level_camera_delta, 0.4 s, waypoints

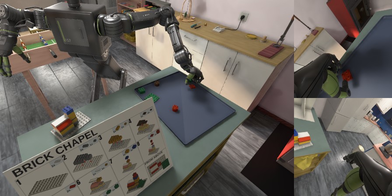R -593 399 628, 0 100 0, -22 0 -98, 96, tips 15 -12 123, 21 106 124, 4 106 125, -13 107 122, -28 104 102. L 291 604 767, 0 100 -1, -96 0 -27, 23, tips 17 -21 107, 16 -73 108, 6 -44 75, -10 -40 66, -21 -39 59. Base. Camera 626, 1 69 73, 100 -1 0

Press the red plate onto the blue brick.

R500500500500500500500 L500519500500500500500t500500499i500500500m500500500r500500500l500500500
